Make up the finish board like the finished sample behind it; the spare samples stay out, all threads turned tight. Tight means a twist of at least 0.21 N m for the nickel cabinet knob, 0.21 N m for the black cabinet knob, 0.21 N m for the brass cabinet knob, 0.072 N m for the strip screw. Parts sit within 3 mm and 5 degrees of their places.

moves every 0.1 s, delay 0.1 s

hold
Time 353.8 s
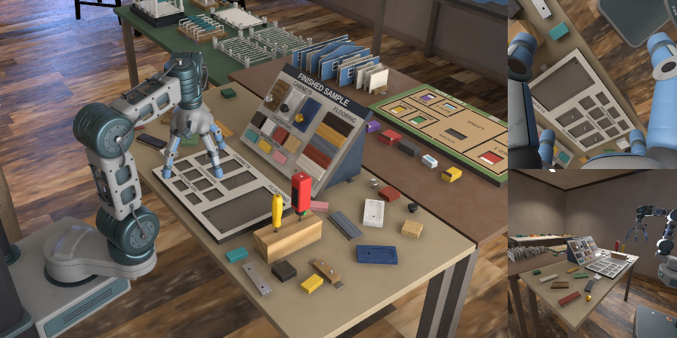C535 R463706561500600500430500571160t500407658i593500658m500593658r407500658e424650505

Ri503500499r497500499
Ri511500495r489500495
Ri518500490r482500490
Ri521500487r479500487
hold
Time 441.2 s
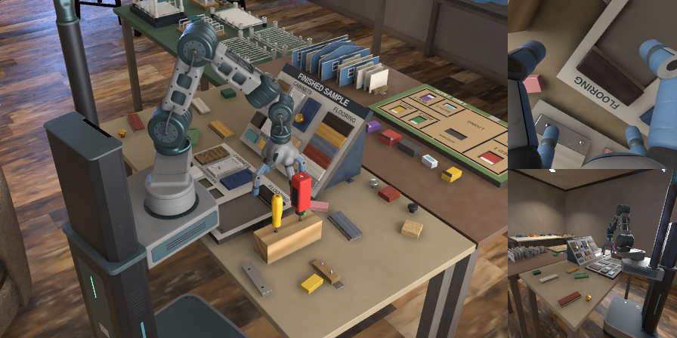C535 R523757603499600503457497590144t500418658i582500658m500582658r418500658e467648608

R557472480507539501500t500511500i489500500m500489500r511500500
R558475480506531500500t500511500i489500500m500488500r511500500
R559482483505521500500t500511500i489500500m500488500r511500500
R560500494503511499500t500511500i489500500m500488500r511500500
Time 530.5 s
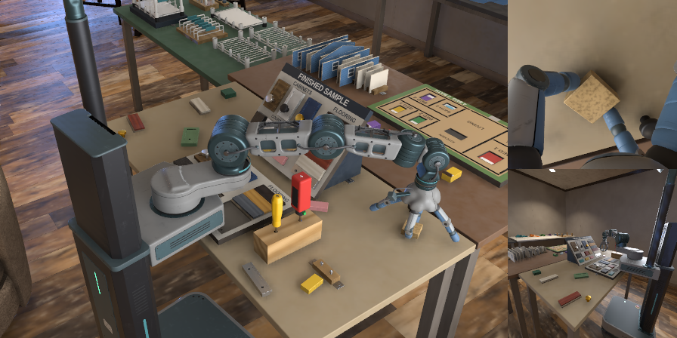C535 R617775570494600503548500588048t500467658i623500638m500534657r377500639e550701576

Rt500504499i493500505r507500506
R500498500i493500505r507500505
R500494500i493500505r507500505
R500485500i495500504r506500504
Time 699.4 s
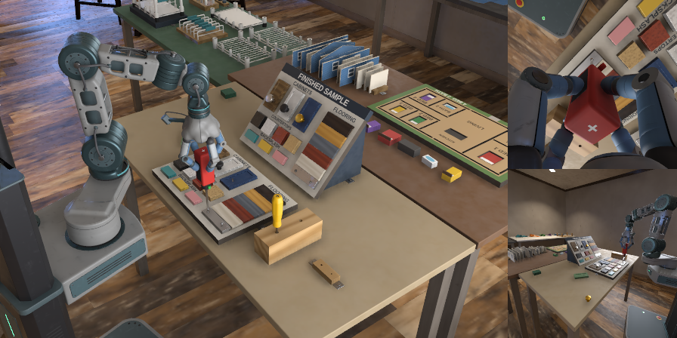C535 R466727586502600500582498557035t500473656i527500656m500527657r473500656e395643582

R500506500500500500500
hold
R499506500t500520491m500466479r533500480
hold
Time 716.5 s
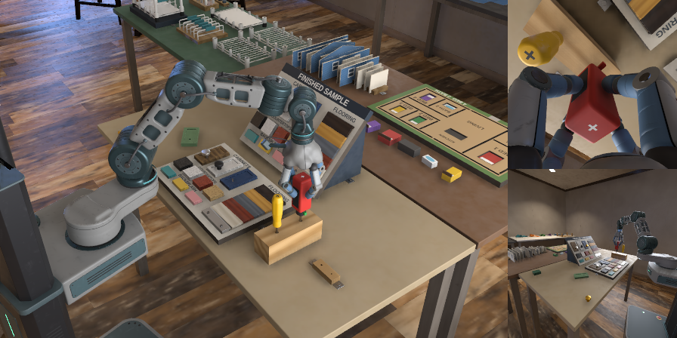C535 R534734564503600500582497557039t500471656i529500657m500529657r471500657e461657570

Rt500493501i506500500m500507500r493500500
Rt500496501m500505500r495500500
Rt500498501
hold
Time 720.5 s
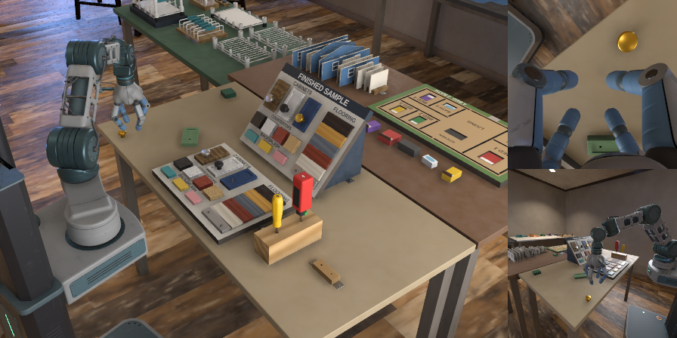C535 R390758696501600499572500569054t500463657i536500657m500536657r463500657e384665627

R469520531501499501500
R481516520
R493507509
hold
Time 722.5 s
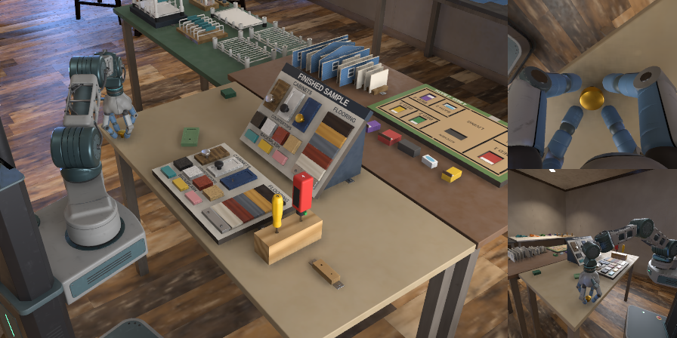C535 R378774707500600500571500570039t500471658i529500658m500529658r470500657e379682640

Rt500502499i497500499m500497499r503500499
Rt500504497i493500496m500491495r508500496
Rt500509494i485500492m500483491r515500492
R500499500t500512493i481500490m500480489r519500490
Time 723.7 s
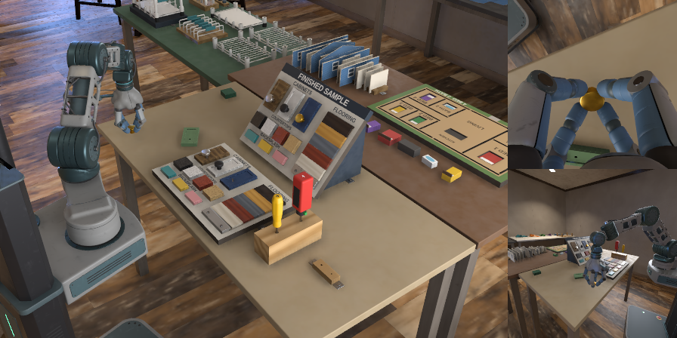C535 R393762693500600501548499588024t500479656i521500656m500522656r478500656e384667630

R547499456499464500500
R546499456499462499500
R545499456499461499500
R544499458499461500500
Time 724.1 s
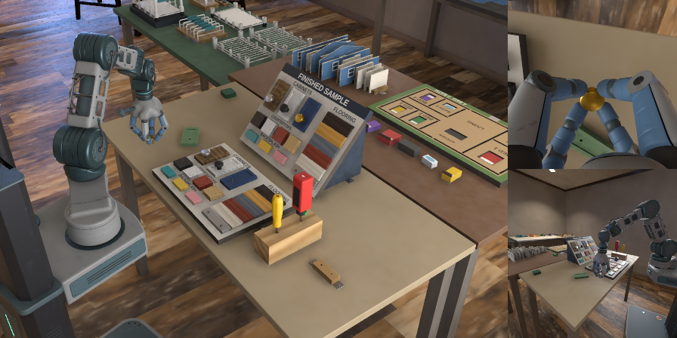C535 R413762674500600501496499600024t500479656i521500656m500522656r478500656e394656619

R543499459499461500500
R542499459500461500500e519491479
R542499459500461500500
R544499459499460499500
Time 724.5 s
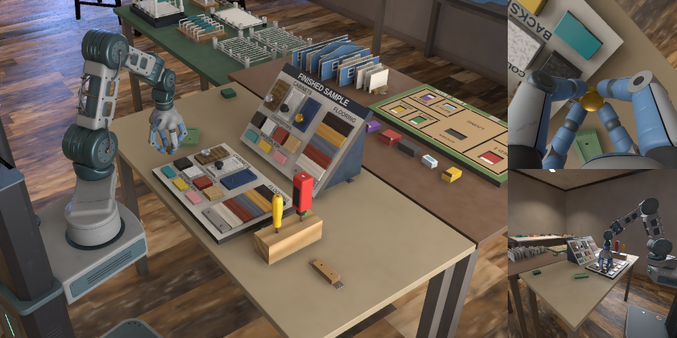C535 R431762656499600501442499582024t500479656i521500656m500522656r478500656e403650609

R548499461499460499500
R550499463499461500500
R553499466500463500500
R556499469500465500500
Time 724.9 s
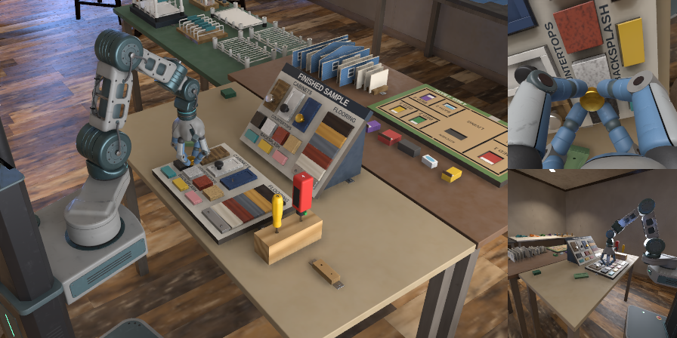C535 R452761640499600500407499537024t500479656i521500656m500522656r478500656e414648601

R558499474500468499500
R558500478500472499500
R549504483499479500500
R537507487500487500500
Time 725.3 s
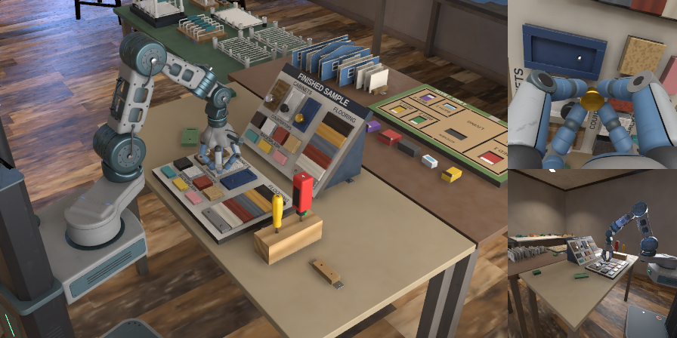C535 R476761629500600500400500494024t500479656i521500656m500522656r478500656e431649596

R519506493500493499500
R506502498
hold
hold
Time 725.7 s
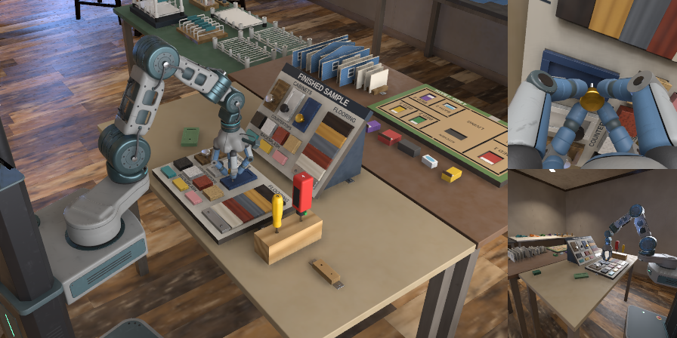C535 R483763627500600500401500485024t500479656i521500656m500522656r478500656e439651596

R500502500
R500505500
R500506500500499500500
R500506500e500503504
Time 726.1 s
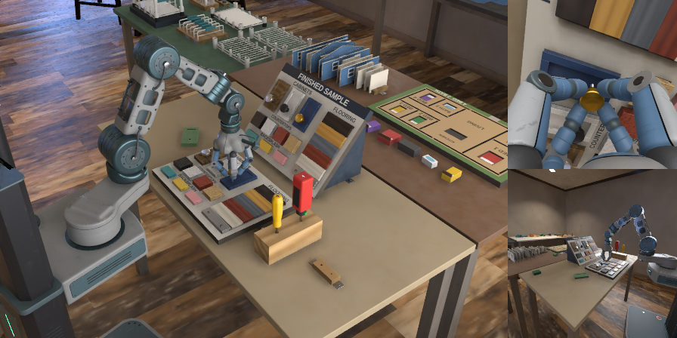C535 R483765627500600500401500485024t500479656i521500656m500522656r478500656e439651596

R500506500
R499506500
R500504500
hold
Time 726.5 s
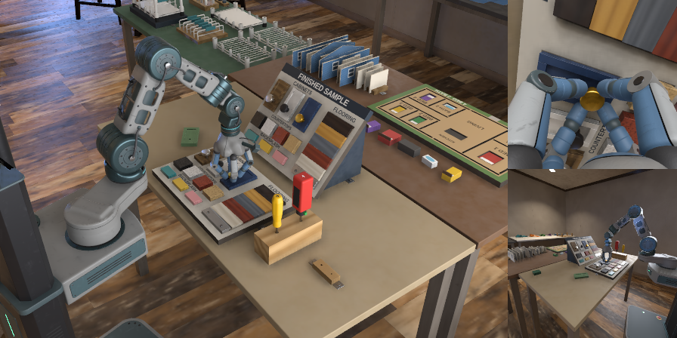C535 R484767627500600500401500484024t500478656i521500656m500522656r478500656e440652598

hold
R499501500500502500500
R499501500500507500500
R499501500500527500500
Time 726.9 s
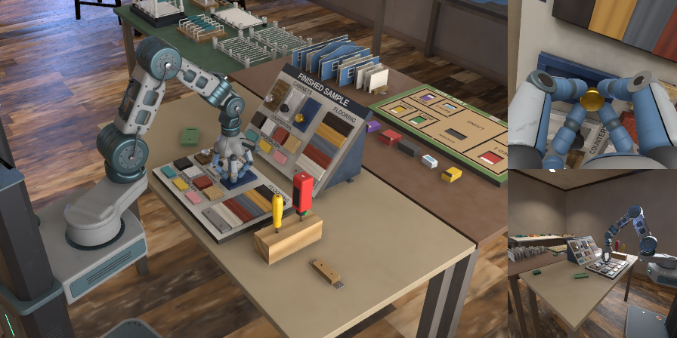C535 R484767627500600500401500486024t500478656i521500656m500522656r478500656e440653598

R499501500500548500500
R499501501500559500500t500510496i484499492m499481491r517499492
R500501501500561500500i484499492m499481490r517499491
R500501500500562500500i484499492m499481490r517499491
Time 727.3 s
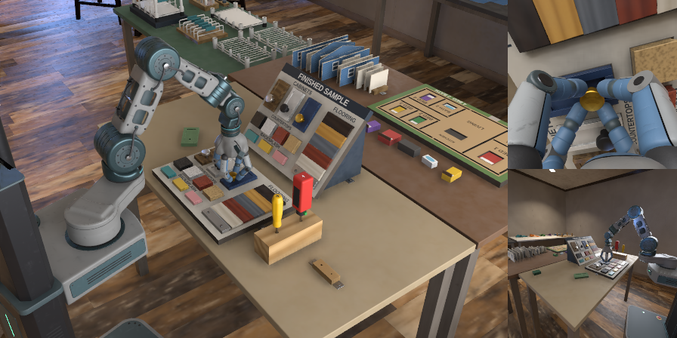C535 R483767627500600500415500552024t500478656i521500656m500521656r478500656e439653598

R500501500500562500500i484499492m499481490r517499491
R500501500500561500500i484499492m499481490r517499491
R500500500500561500500i484499492m499481490r517499491
R500500500500562500500i484499492m499481490r517499491e494505504
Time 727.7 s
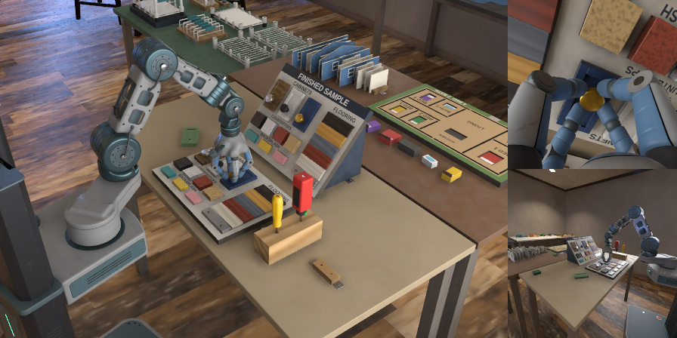C535 R483767627500600500487500599024t500478656i521500656m500522656r478500656e437654599

R500500500500561500500i484498492m499481490r517499491
R499500500500561500500i484498492m499481490r517498492
R500500500500561500500i484498492m499481490r517498491
R500500500500561500500i484498492m499481490r517498491
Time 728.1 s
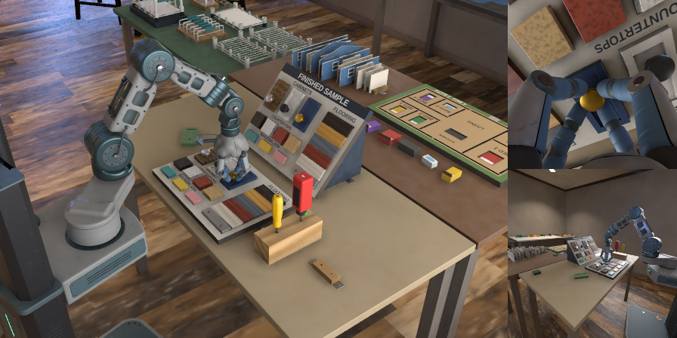C535 R483767627500600500570500571024t500478656i521500656m500522656r478500656e435655600

R500500500500560500500i484498492m499481490r517498491
R499500500501560500500i484498492m499481490r517498491
R499500500501561500500i484498492m499481490r517498491
R499500500500561500500i484498492m499481490r517498492
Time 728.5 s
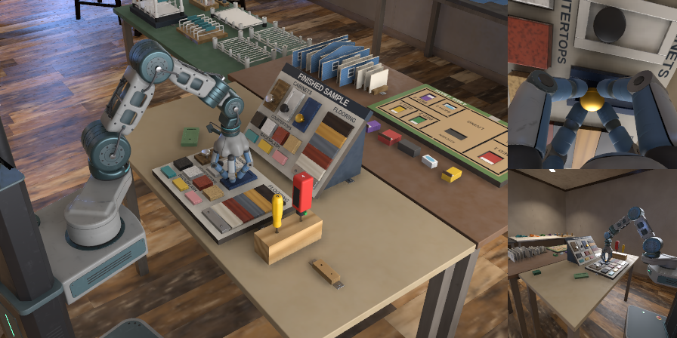C535 R484767627500600500599500490024t500478656i521500656m500522656r478500656e434656601

R499500500500561501500i484498492m499481490r517498492
R499500500500561500500i484498492m499481490r517498492
R499500500500560500500i484498492m499481490r517498491
R499500500500560500500i484498492m499481490r517498492e496504501
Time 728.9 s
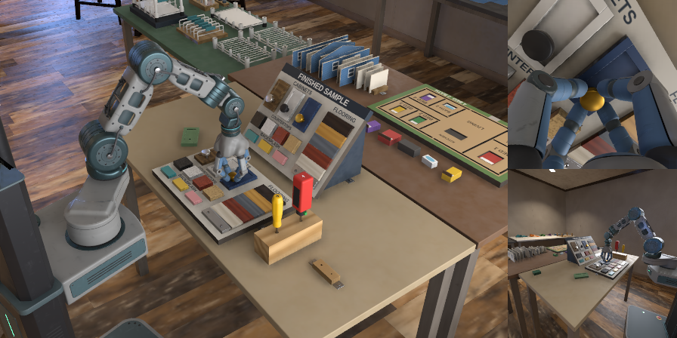C535 R484767627500600500554500416024t500478656i521500656m500522656r478500656e434657601

R499500500501561500500i484498492m499481490r517498492
R499499500500561500500i484498492m499481490r517498492
R499499500500560500500i484498492m499481490r517498492
R499500500500560500500i484498492m499481490r517498491
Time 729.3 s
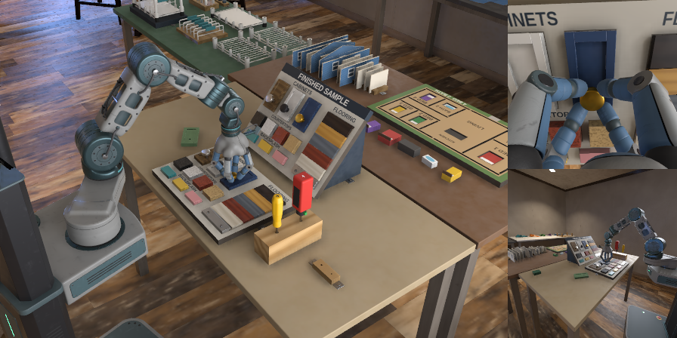C535 R484767627500600500468500405024t500478656i521500656m500522656r478500656e433658601

R499499500500557500500i484498492m499481490r517498491
R499499500500536500500i484498492m499481490r517498491
R499499500500513500500i484498492m499481490r517498491
R499499500500502500500i484498492m499481490r517498491
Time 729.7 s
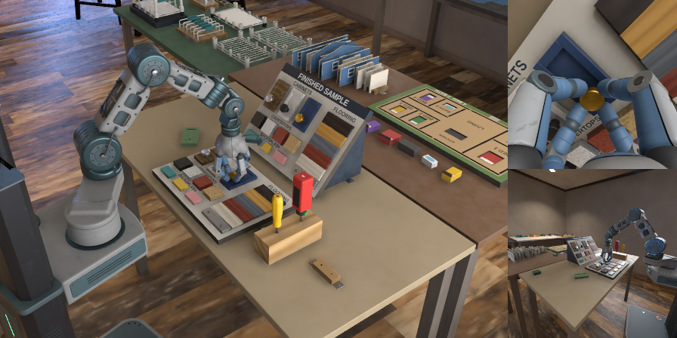C535 R484767627500600500417500444024t500478656i521500656m500521656r478500656e432659601

Rt500511495i484498492m499481491r517498492
Rt500508496i488498494m499486493r513498494
R499500500500498500500t500503499i496499498m500495498r504499498
R499500500500492500500t500499500i501500500m500501500r499500500
R499500500500472500500t500497500i503500500m500503500r497500500
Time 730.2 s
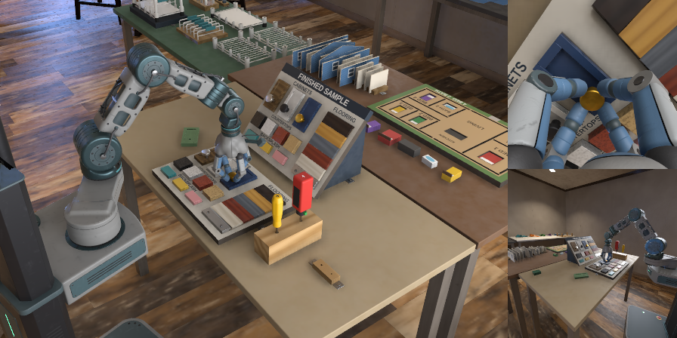C535 R484767627500600500417500444025t500478656i522500656m500522656r478500656e432659601

R499500500500451500500e499500500
R500500500500441500500
R500500500500439500500
R501500500500439500500
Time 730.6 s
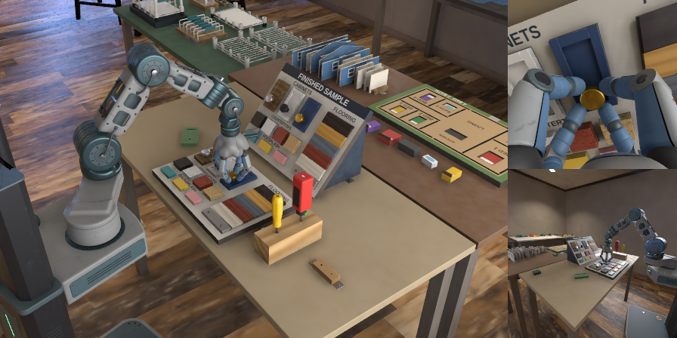C535 R483767627500600500463500407030t500475656i525500656m500524656r475500656e432658601

R500500500500439500500
R500499500500439500500
R500500500500439500500t500499500m500501500
R501500500500440500500
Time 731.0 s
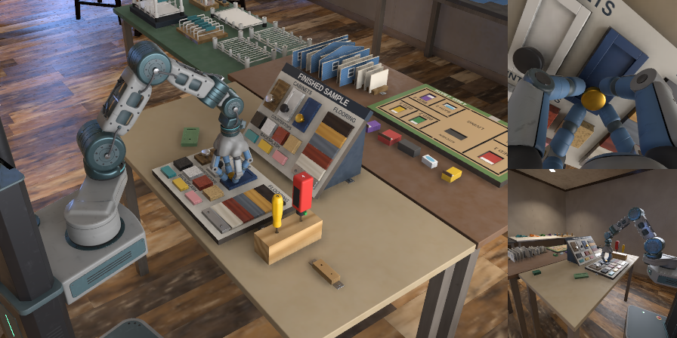C535 R483767627500600500550500413031t500475656i525500656m500525656r475500656e433657601

R500500500500440500500e501500500
R500500500500439500500i501500500m500501500r499500500
R500500500500439500500t500499501i502500501m500502501r498500501
R500500500500439500500t500498501i503500501m500502501r497500501
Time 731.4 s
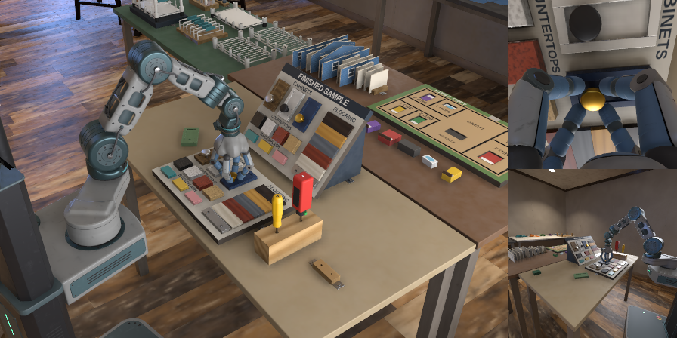C535 R483767627500600500599500485033t500474656i525500656m500526656r475500656e434656601

R500500500500440500500m500502501
R500499500500440500500
R501500500500439500500
R500500500500439500500
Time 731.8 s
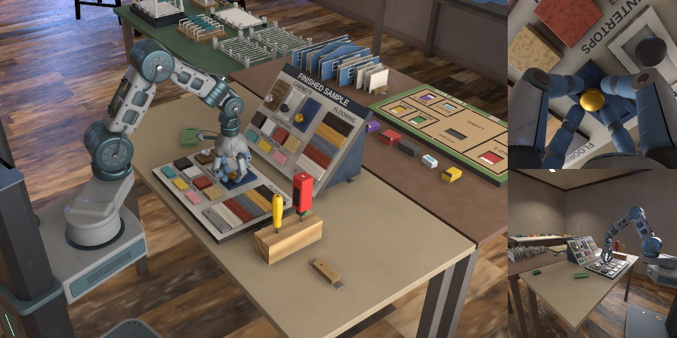C535 R483767627500600501574499567036t500472657i528500657m500527657r472500657e435655600

R500500500500439500500
R500500500499440500500e501500500
R500500500499440500500
R499500500500439500500
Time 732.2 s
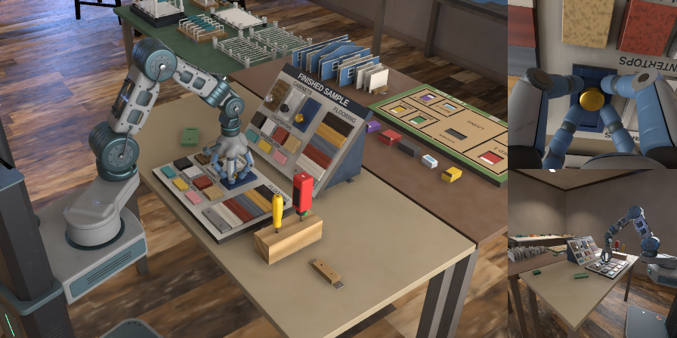C535 R484767627500600500493500600036t500472657i528500657m500528657r472500657e437654599

R500500499500439500500
R501500499500440500500
R500499501500440500500
R500500500500439500500
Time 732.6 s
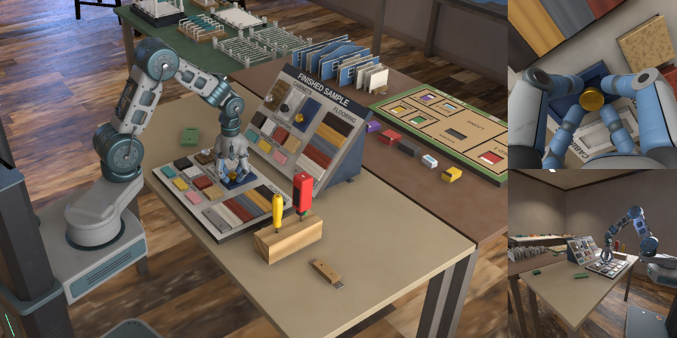C535 R483767627500600500418500557036t500472657i528500657m500528657r472500657e439653598

R500500500500443500500e502498499
R500500500500464500500
hold
hold
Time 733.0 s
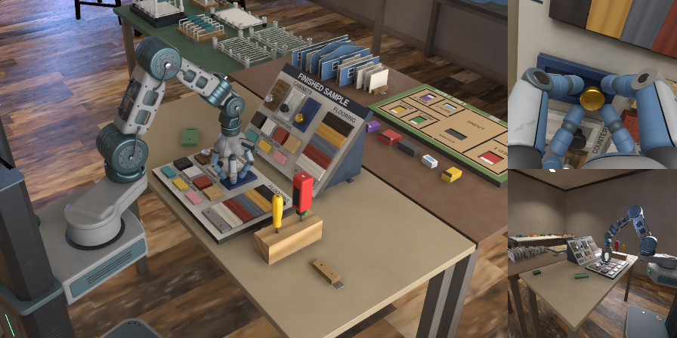C535 R483767627500600500401500486036t500472657i528500657m500528657r472500657e440653598

hold
R500500500500502500500t500504500i496500500m500495500r504500500
R500500500500507500500
R500500500500527500500t500504500i496500500m500495500
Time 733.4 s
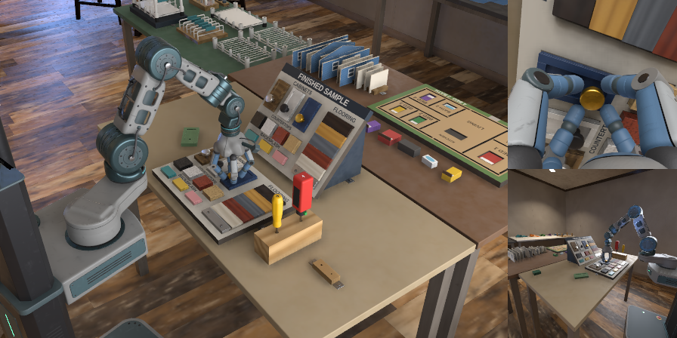C535 R483767627500600500401500485035t500473657i527500657m500527657r473500657e440653598

R500500500500548500500t500504500i496500500m500495500r504500500
R500500500500559500500t500505500i496500500m500495500r504500500
R500500500500561500500t500499500i501500500m500499500
R499500500500561500500t500504498i493500497m500492496r506500497
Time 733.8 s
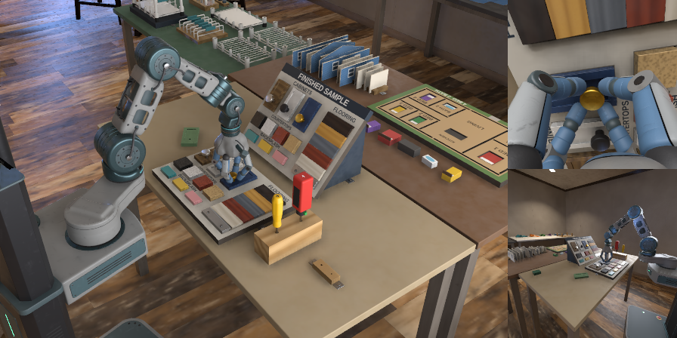C535 R483767627500600500410500543027t500477658i523500658m500523658r477500657e439653598

R499500500500560500500t500510495i485500493m500484492r514500493
R500500500500560500500t500515492i479500489m500478488r520500489
R500500500500561500500t500514493i481500490
R500499499500561500500e494504503
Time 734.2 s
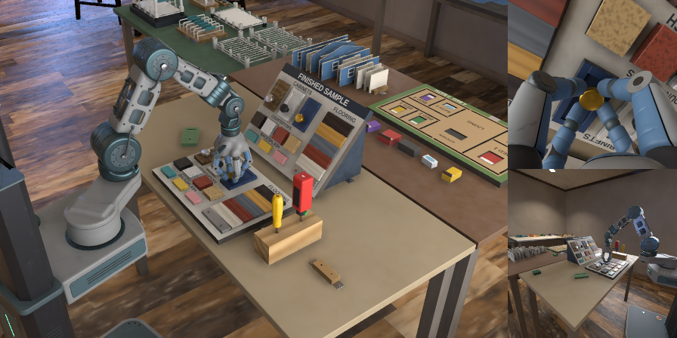C535 R483767627500600500477500597024t500477657i521500657m500521657r478500657e437654599

R500499499500561500500i482500491
R499499499500561500500
R499499499500561500500
R499499499500560500500
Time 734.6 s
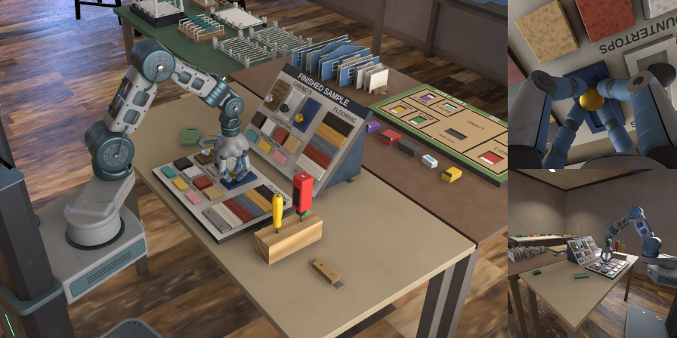C535 R484767627500600500562500579024t500478657i521500656m500521657r478500657e435655600

R499499500500560500500
R499499500500561501500
R499499500500561501500
R499499500500560500500
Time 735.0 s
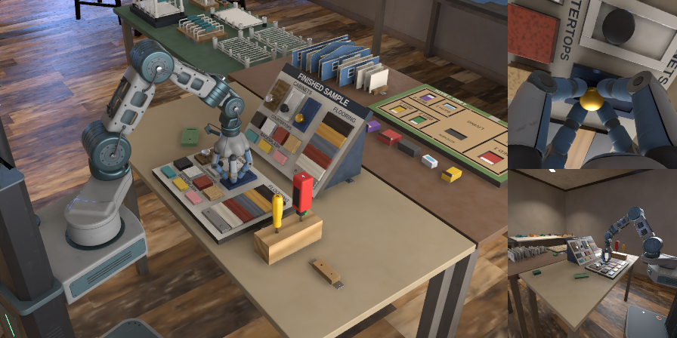C535 R484767627500600500600500501024t500478657i521500656m500521657r478500657e435656601

R498499500500560500500
R498499500500561500500
R499499500500561500500e494504501
R499499500500560500500
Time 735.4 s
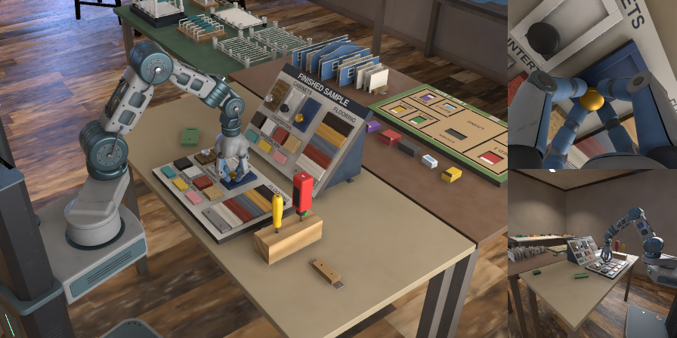C535 R484767627500600500563500422024t500478657i521500656m500521657r478500657e434657601

R499499501500560500500
R499499501500561500500
R499499501500561500500
R499499501500560499500
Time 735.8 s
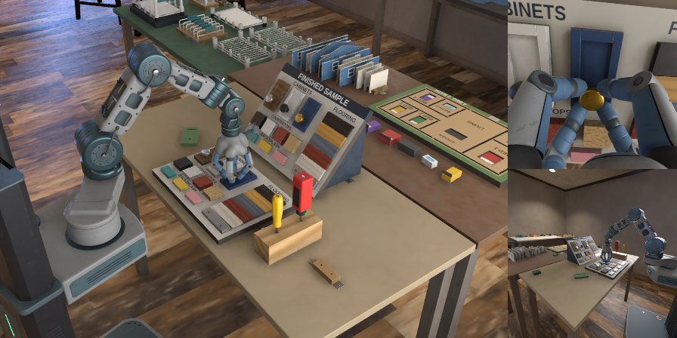C535 R484767627500600500479500402024t500478657i521500656m500521657r478500657e432658601

R499499501500556500500
R500499501500536500500
hold
hold
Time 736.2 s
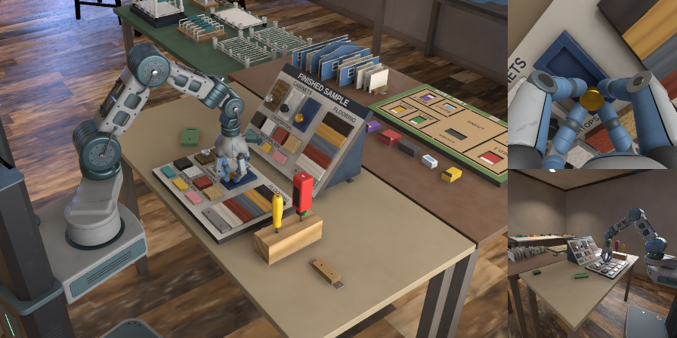C535 R483767627500600500418500443024t500478657i521500656m500521657r478500657e432659601

R500499501501500500500
hold
hold
R500499501500498500500t500510496i486499494m500485493r515499493
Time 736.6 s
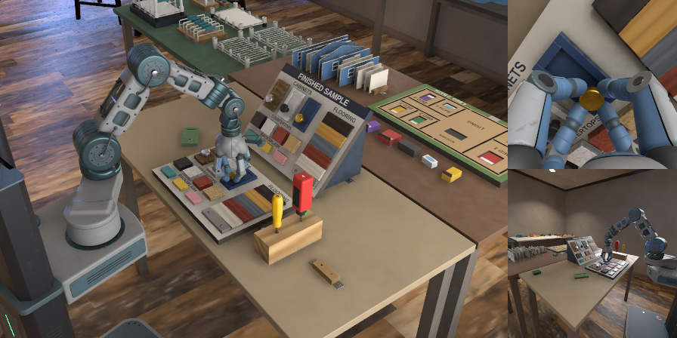C535 R483767627500600500417500445024t500478657i521500656m500521657r478500657e432659601

R500499501500492500500t500503499i495500498m500495498r505500498
R500499501500472499500t500499500i501500500m500501500r499500500
R500499501500451499500t500497500i503500500m500503500r497500500
R500499501500441500500e500500500
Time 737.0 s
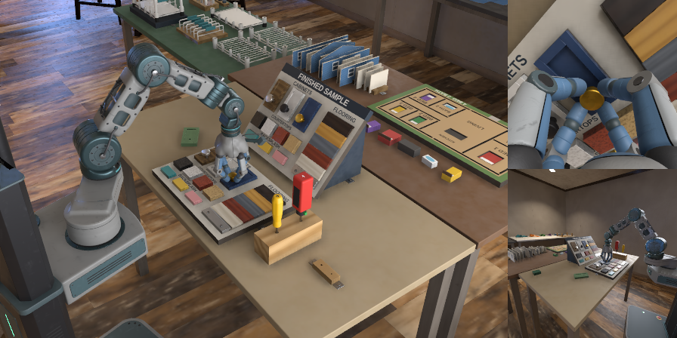C535 R483767627500600500428500431026t500477657i523500657m500522658r477500657e432659601

R500500500500439501500
R500500499500439500500
R500500499500439500500
R500500500500440500500
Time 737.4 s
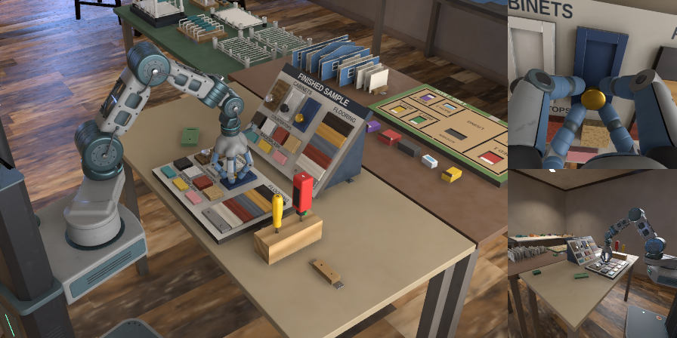C535 R483767627500600500508500400031t500474657i525500657m500524658r475500657e432658601

R500500500500440500500
R500500500500439500500
R500500500500439500500
R500500500500439501500e502500500
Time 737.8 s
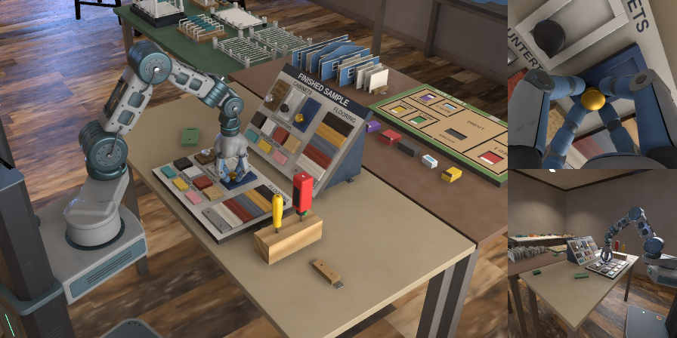C535 R483767627501600500583500444031t500474657i525500657m500525658r475500657e433657601

R500500500500439501500
R500500500500440500500
R500500500500440500500
R500500500500439500500
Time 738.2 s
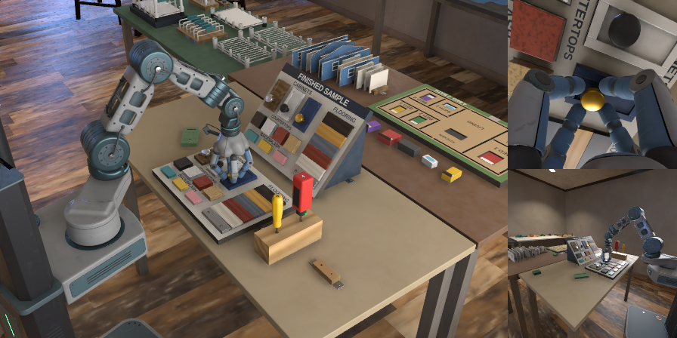C535 R483767627500600500596500529031t500474657i525500657m500525658r475500657e435656601

R500500500500439500500
R500500500500439500500
R500500500500440500500
R500500500500440500500
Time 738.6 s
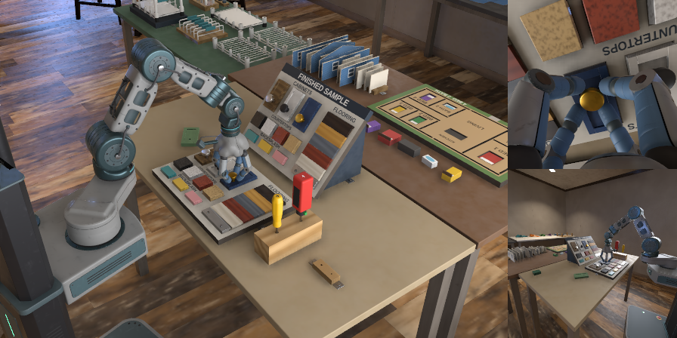C535 R483767627500600500537500593031t500474657i525500657m500525657r475500657e436655600

R500500500500439500500m500501500e501499499
R500500500500439500500
R500500500500440500500i501500500m500502500r499500500
R501500499500440500500t500499500
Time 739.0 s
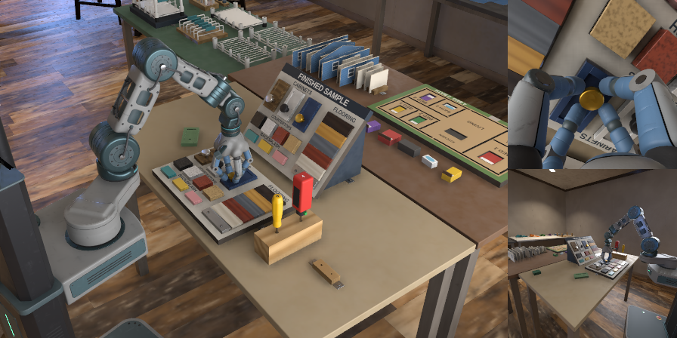C535 R483767627500600500451500587032t500474657i525500657m500525657r475500657e437654599

R500500500500439500500i502500500
R500499501500439499500m500501500r499500501
R500500500500444500500
R500500499500464500500
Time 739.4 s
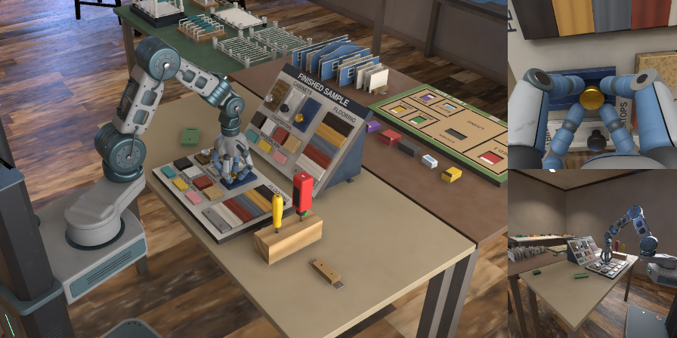C535 R483767627500600500401500516034t500473657i526500657m500527658r474500657e439653598

hold
hold
hold
R500500500500502500500t500504501i496500501m500495500r506500500
